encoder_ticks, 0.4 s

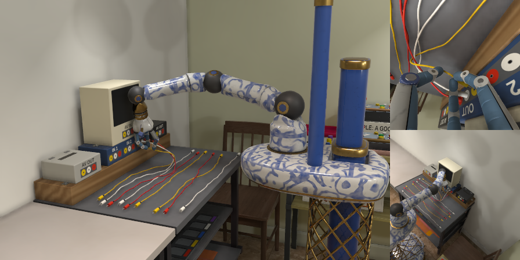R joints -163 -75 -112 58 -81 89 44, 672 23 93, 3 -30 -95, 99 -10 7, 17, tips 0 -34 147, 8 1 145, -7 0 145. Torso joints 545. Base. Camera -210 1549 608, 38 -89 -25, -92 -39 -2
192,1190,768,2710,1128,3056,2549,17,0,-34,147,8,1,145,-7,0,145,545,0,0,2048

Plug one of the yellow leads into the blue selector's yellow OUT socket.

196,1192,768,2719,1130,3059,2553,2,0,-34,146,-1,1,142,0,2,142,545,0,0,2048
